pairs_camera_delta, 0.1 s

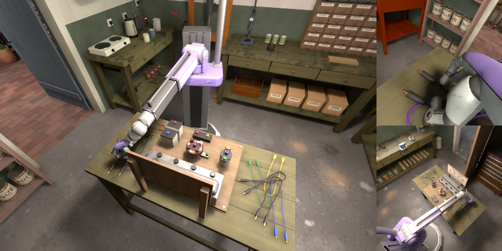R -380 190 999, -5 89 45, -99 -11 10, 10, tips 17 27 104, 18 68 105, 6 37 86, -9 31 78, -18 32 70. Base. Camera 1762, -2 -69 -72

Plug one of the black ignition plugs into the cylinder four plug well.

position x=-7 y=+34 z=+24 rotation rx=-1.4 ry=+5.3 rz=+4.3 grip=+1 thumb thumb_x=+0 thumb_y=+0 thumb_z=+0 index index_x=+0 index_y=+0 index_z=+0 middle middle_x=-1 middle_y=+0 middle_z=+1 ring ring_x=+0 ring_y=+0 ring_z=+0 little little_x=+1 little_y=+0 little_z=+0 | base forward=+0 left=+0 turn_left=+0.0
